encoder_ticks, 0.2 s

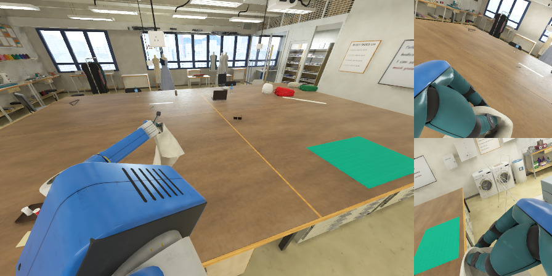R joints 53 36 -3 116 25 -97 100, 650 -183 1585, 65 59 -48, 67 -74 0, 0, tips 17 40 124, 17 55 125, 6 45 63. L joints -40 62 45 91 15 -51 136, 296 876 1355, 74 49 -46, 55 -84 0, 0, tips 16 -42 123, 16 -56 125, 6 -45 63. Torso joints 930. Base. Head 55 32. Camera 104 77 1742, 48 69 -53, 82 -57 0
2650,2462,2009,3370,2336,948,3182,0,17,40,124,17,55,125,6,45,63,1596,2751,2561,3080,2217,1473,3597,0,16,-42,123,16,-56,125,6,-45,63,930,0,0,2048,2675,2412

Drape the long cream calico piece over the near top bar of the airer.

2650,2462,2010,3371,2337,948,3182,0,16,53,119,19,40,119,6,45,63,1640,2783,2517,3100,2220,1461,3604,0,17,-52,120,18,-43,120,6,-45,62,930,0,0,2048,2674,2412
